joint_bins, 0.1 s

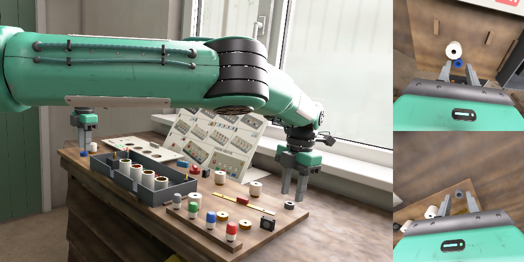R joints 95 40 -113 54 -74 76 -154, 749 -444 839, 0 1 -100, -26 -97 -1, 37. L joints 96 52 -109 119 -94 76 -113, 494 231 835, 0 0 -100, 0 -100 0, 37. Torso joints 556. Base. Camera 40 -778 1145, 69 69 -21, 71 -70 8

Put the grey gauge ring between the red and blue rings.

128 128 128 128 128 128 128 87 126 128 127 128 126 127 129 86 128 128 128 128
